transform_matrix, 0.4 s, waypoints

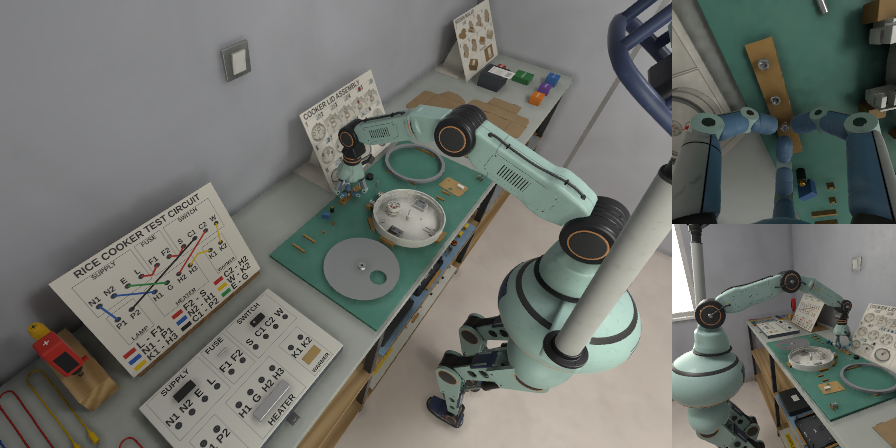R 651 -1 26, 0 0 -100, -71 70 0, 17, tips 0 -16 132, 14 8 133, -14 8 133. Base. Camera 99 831 967, 39 -54 -74, -79 -62 4
matrix: -0.702 -0.712 -0.001 0.651 -0.712 0.702 0.004 -0.001 -0.002 0.003 -1.000 0.026; gripper: 0.017; thumb: 0.000 -0.016 0.132; index: 0.014 0.008 0.133; middle: -0.014 0.008 0.133
base: 0.000 0.000 0.000

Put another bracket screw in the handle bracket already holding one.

matrix: -0.702 -0.712 0.001 0.651 -0.712 0.702 0.004 -0.001 -0.003 0.001 -1.000 0.020; gripper: 0.015; thumb: 0.000 -0.013 0.132; index: 0.012 0.007 0.133; middle: -0.012 0.007 0.133
